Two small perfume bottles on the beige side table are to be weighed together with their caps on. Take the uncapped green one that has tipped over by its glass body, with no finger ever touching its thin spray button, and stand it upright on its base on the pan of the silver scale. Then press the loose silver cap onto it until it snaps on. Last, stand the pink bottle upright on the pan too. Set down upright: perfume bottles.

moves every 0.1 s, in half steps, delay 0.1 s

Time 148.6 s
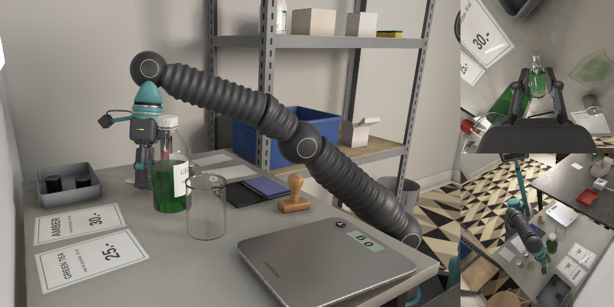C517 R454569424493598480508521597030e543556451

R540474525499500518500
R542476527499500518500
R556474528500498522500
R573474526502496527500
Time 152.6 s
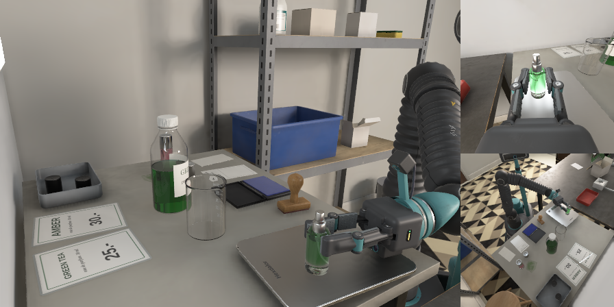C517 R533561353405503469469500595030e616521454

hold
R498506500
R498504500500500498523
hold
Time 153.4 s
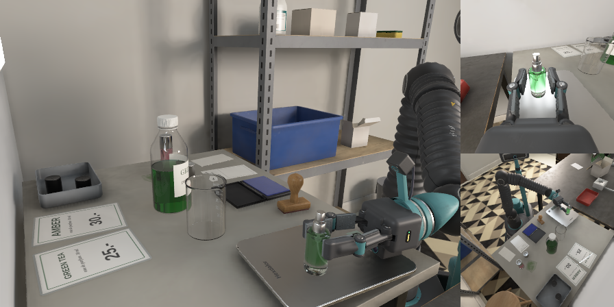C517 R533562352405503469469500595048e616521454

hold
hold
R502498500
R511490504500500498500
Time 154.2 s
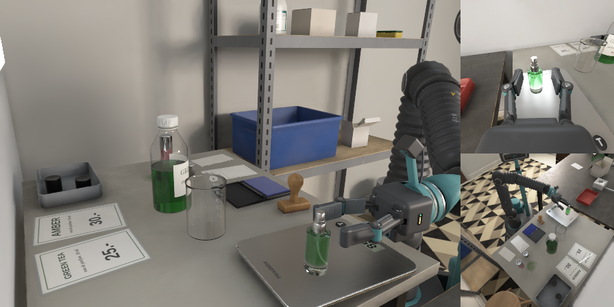C517 R538557357405510470470501595054e618521460

R475478613504512474500
R450490625502514474500
R444496626502516474500
R441498624503516472500
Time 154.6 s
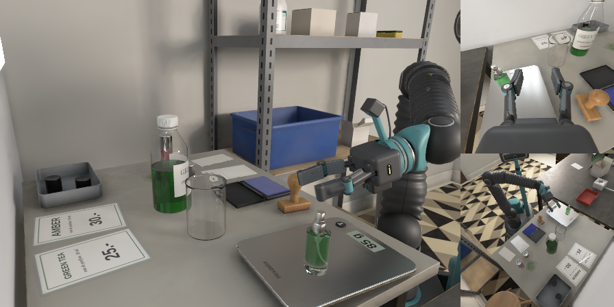C517 R533552380406527478478503598054e625522478

R437500621503516472500
R433502619502516474500
R430504616502516474500
R426506613504516474500
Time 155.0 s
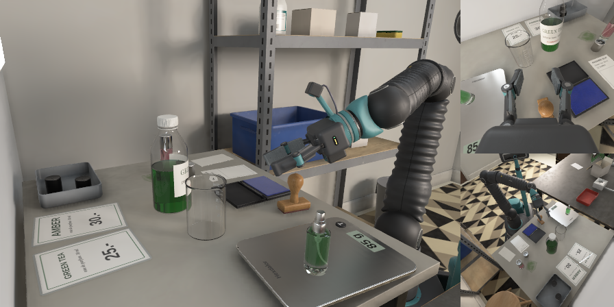C517 R520552405412545488489505599054e635524484

R423508609504518474500
R419512606504518474500
R416512603502516474500
R414514599502516474500
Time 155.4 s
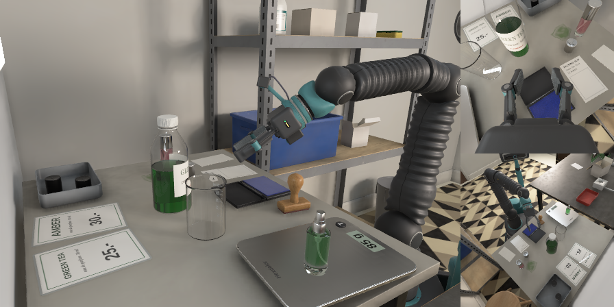C517 R504554428421561498501504600054e637523475

R413518595504516474500
R417532581504514476500
R424544564504514478500
R447544538503512484500
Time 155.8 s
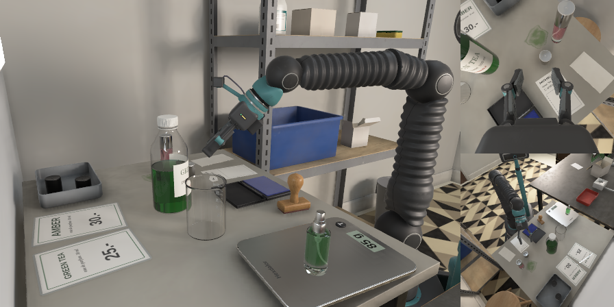C517 R488559446433574506511502599054e623521466

R469536517502508490500
R487520504
hold
hold
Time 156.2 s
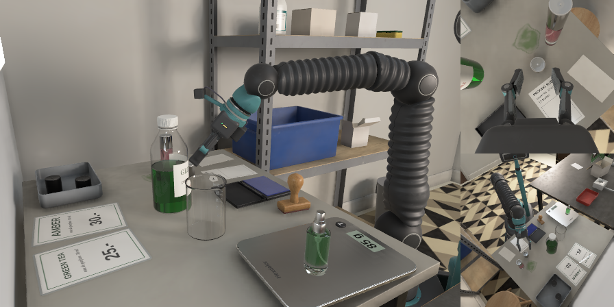C517 R482565449438578510516501599054e612521463

hold
R495506503
R487514504500500498497
R477528506
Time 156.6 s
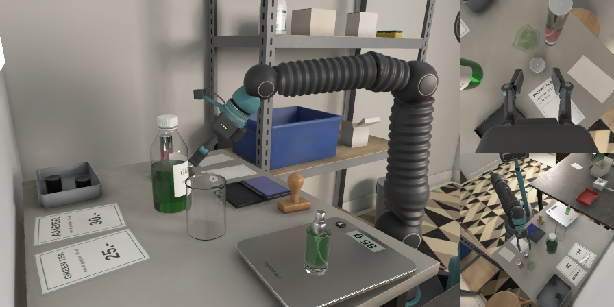C517 R481566450438578510516500599054e612521463

R471536505
R475532506
R483520503
R494508501
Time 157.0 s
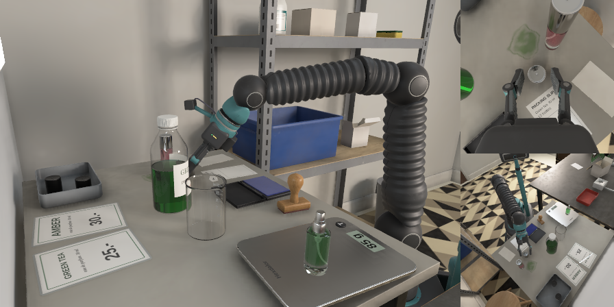C517 R476572451439579510516500599051e607522463

R498502500
hold
R500500500500500500460
R500500500500500500460
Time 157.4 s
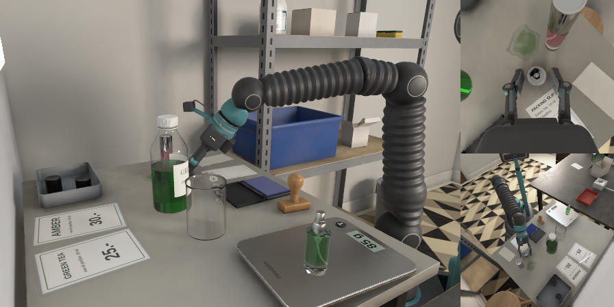C517 R475573451439578510516500599051e606522462

R500502500500500500460
hold
hold
R500498500500500500460
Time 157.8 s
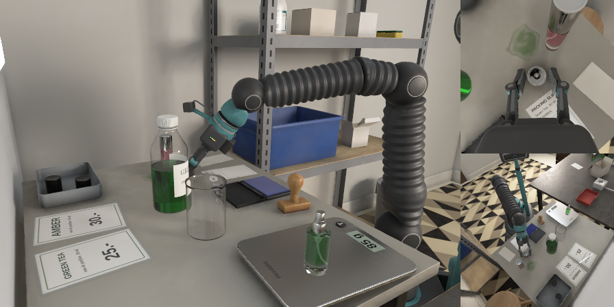C517 R475573451439578510516500599037e606522462

R500498500500500500469
hold
hold
hold
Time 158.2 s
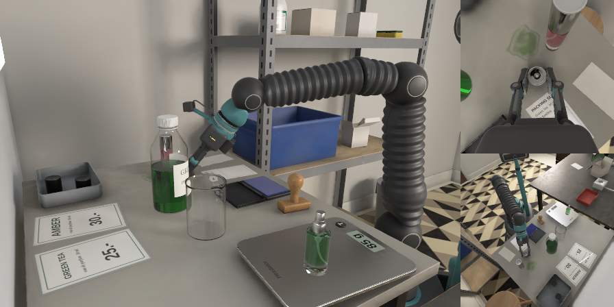C517 R475573451439578510516500599031e606522462

R502486500
R509472495
R527458474500494500500
R543452448500486500500
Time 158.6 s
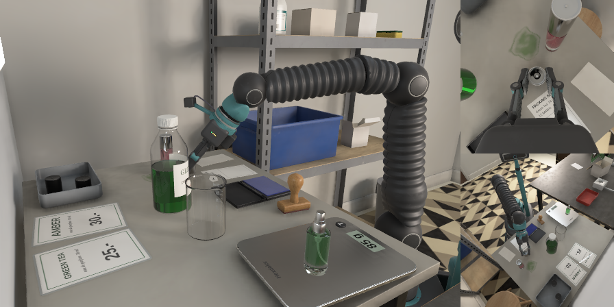C517 R477569450439578510516500599031e606522462

R559456425500480500500
R566468408500476500500
R572476401500474500500
R572476401498474500500
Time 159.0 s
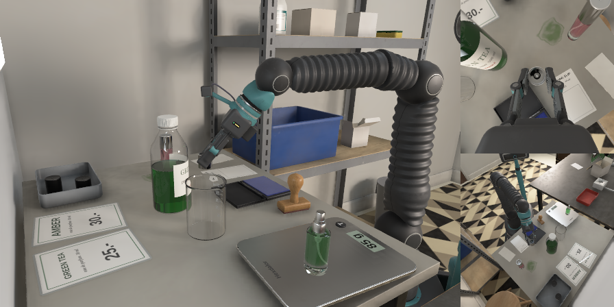C517 R489561433437578501501499600031e615521464

R572476401498474498500
R572476401498474498500
R572476401500474500500
R571476402500474500500
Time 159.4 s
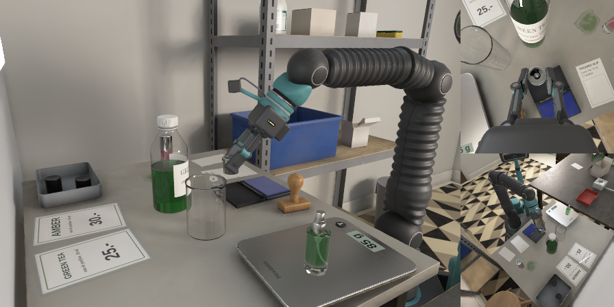C517 R504556412438578490483500599031e622521466

R572476401498472498500
R572476401498472498500
R572476401498474498500
R572476401498474500500
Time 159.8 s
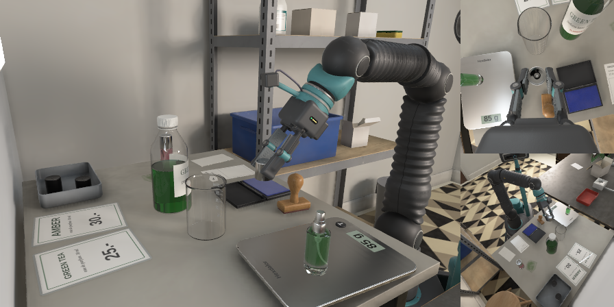C517 R518551392441578479465499594031e623521468

R572476399500474500500
R572476401500474498500
R567478406498474498500
R559480417498478498500
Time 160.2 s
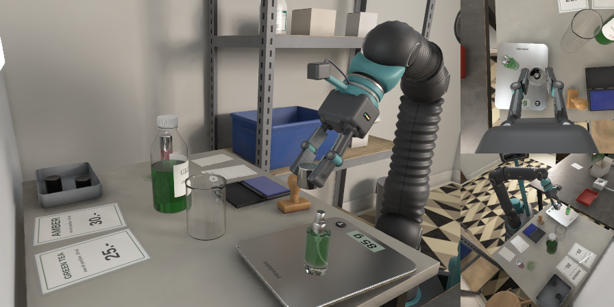C517 R533545371446579469449499586031e620521466

R543484438498484500500
R527492460500490500500
R513496482498494500500
hold
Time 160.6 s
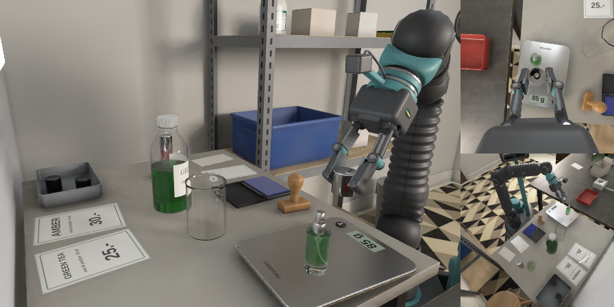C517 R541543360450578464441499580031e618521462

hold
hold
hold
R487500492
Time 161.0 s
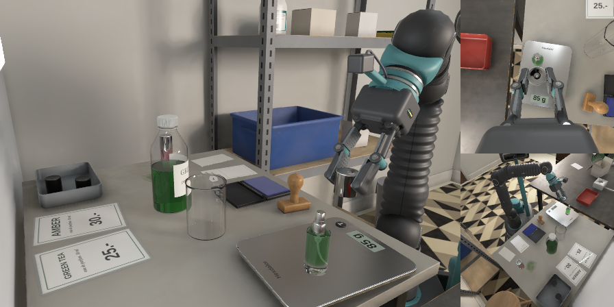C517 R541543360450578463440500580031e618521462

R473502481
R455508466
R448512461
R462528471
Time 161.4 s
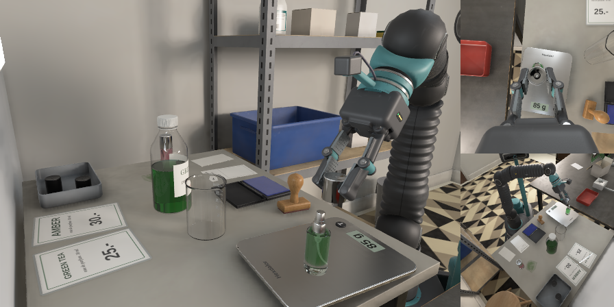C517 R535543355451579463440500580031e615521457

R484536489
R498534500
R500530500
R500526500
